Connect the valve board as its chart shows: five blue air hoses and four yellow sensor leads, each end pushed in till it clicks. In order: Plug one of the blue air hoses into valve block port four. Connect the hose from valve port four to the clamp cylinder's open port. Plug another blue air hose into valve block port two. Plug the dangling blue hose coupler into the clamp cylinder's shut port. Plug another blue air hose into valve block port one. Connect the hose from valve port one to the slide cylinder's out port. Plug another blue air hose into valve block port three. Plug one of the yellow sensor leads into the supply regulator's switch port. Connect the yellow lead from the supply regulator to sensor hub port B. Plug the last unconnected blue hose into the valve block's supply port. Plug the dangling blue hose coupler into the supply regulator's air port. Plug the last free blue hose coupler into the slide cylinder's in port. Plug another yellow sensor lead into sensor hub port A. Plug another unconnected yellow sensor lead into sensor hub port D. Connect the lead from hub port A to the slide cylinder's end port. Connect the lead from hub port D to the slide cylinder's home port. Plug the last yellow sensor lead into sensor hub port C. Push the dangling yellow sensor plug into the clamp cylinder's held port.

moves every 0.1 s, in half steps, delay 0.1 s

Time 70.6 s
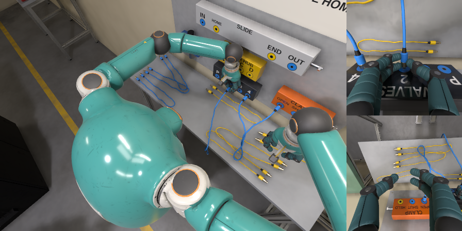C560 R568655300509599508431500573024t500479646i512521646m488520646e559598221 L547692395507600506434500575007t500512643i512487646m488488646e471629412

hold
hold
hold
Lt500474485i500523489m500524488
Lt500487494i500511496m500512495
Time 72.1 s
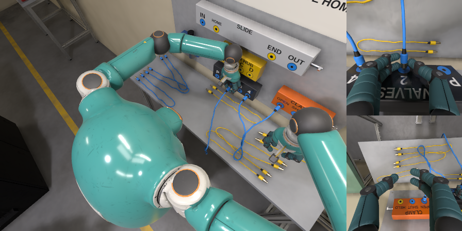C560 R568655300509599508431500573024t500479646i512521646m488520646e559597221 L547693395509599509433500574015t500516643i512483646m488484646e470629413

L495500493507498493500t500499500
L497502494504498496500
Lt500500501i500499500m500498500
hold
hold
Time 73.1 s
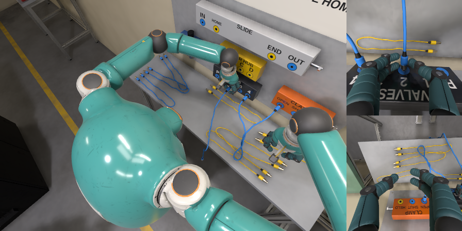C560 R568655300509599508431500573024t500479646i512521646m488520646e559597221 L546693394513598512431500573017t500517644i512482646m488482646e469629414

Lt500503501
Lm500499500
L500500500501500499500t500502501i500499500
L499500499
hold
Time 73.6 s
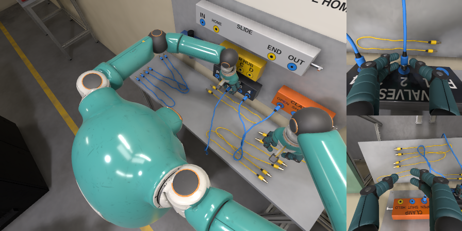C560 R568655300509599508431500573024t500479646i512521646m488520646e559597221 L546693394514598513431500573022t500520645i512481646m488481647e469629414

Lt500501500
Lt500498500i500501500m500502500
Lt500495500i500504500m500505500
hold
Lt500495500i500504500m500505500
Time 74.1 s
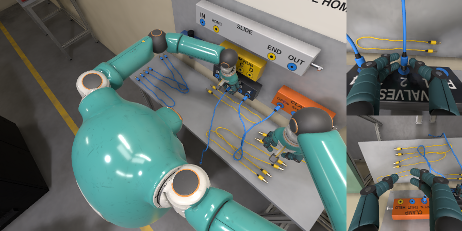C560 R568655300509599508431500573024t500479646i512521646m488520646e559597221 L546693394514598513431500573017t500517646i512483646m488483647e469629414

Lt500495500i500504500m500505500
Lt500499500i500504500m500501500
Lt500492496i500505498m500506497
Lt500481490i500514494m500515493
Lt500471483i500521490m500523489
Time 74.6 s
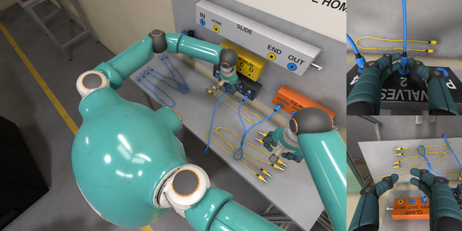C560 R568655300509599508431500573024t500479646i512521646m488520646e559597221 L546693394514598513431500573011t500515645i512486646m488486646e469629414

Lt500471483i500522489m500523489
Lm500523489
L500500500499500501500
L500498500497500503500
L500498500496500504500
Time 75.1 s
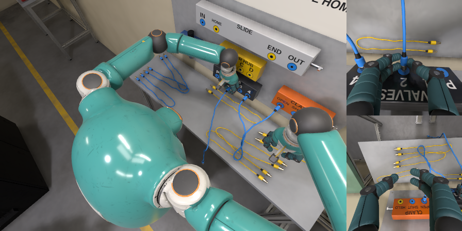C560 R568655300509599508431500573024t500479646i512521646m488520646e559597221 L546693394512599512431500573009t500513644i512486646m488487646e469629414

L500498500495500506500
hold
hold
hold
hold
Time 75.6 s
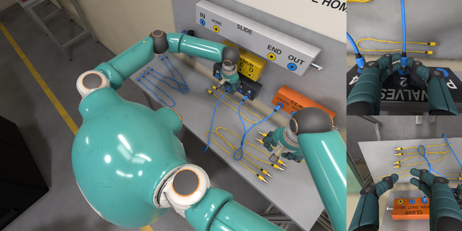C560 R568655300509599508431500573024t500479646i512521646m488520646e559597221 L546692394510599510431500573009t500513644i512486646m488487646e470629413

hold
hold
hold
hold
L503500506
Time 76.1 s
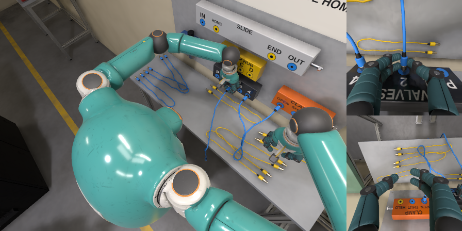C560 R568655300509599508431500573024t500479646i512521646m488520646e559597221 L546692394510599510431500573009t500513644i512486646m488487646e470629413

L508500510t500471483i500524488m500525488
L512500516500500500500
L517500523
L521500527t500470482
L523500529
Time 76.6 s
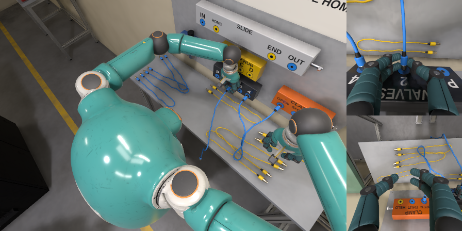C560 R567655300509599509431500573024t500479646i512521646m488520646e559597221 L546693394508599508432500573009t500513644i512486646m488487646e471629412

L521500530
L517504523
L517502523
L515504522
L511504515
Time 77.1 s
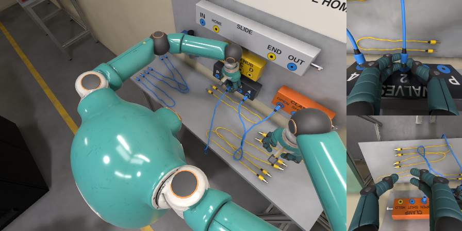C560 R567655300509599509431500573024t500479646i512521646m488520646e559598221 L547692395508599508432500574008t500512644i512486646m488487646e471629412

L503504508
L500504503
L497504500
hold
hold
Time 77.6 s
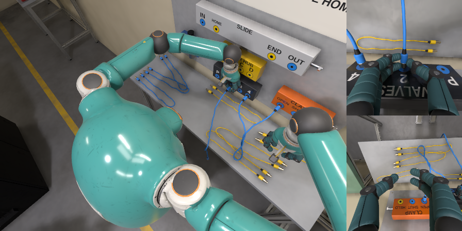C560 R568655300509599508431500573024t500479646i512521646m488520646e559598221 L547692395510599509432500573008t500512644i512486646m488487646e470629413

L500504500
hold
hold
hold
hold
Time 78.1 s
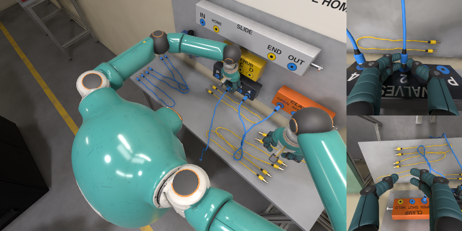C560 R568655300509599508431500573024t500479646i512521646m488520646e559598221 L547692395510599509432500573008t500512644i512486646m488487646e470629413

hold
hold
Lt500473484i500522490m500523489
Lt500487494i500510496m500511496
Lt500501500i500499500m500499500
